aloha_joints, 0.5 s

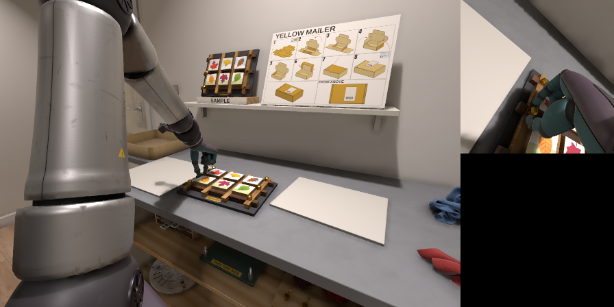R joints -51 25 -13 99 -25 26 47, 501 326 866, 0 0 -100, 97 23 0, 11, tips 15 28 124, 15 64 126, 7 45 64, -10 42 57, -22 41 51. Torso joints 529. Base. Camera 46 -220 1153, 71 64 -30, 67 -75 -1
[-0.883, 0.429, -0.225, 1.721, -0.438, 0.450, 0.821, 0.12, 0.015, 0.028, 0.124, 0.015, 0.064, 0.126, 0.007, 0.045, 0.064, -0.010, 0.042, 0.057, -0.022, 0.041, 0.051, 0.529, 0.000, 0.000, 0.000]

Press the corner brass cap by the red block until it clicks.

[-0.869, 0.399, -0.208, 1.698, -0.420, 0.500, 0.787, 0.12, 0.015, 0.028, 0.124, 0.014, 0.066, 0.126, 0.007, 0.044, 0.073, -0.010, 0.040, 0.065, -0.022, 0.040, 0.058, 0.529, 0.000, 0.000, 0.000]
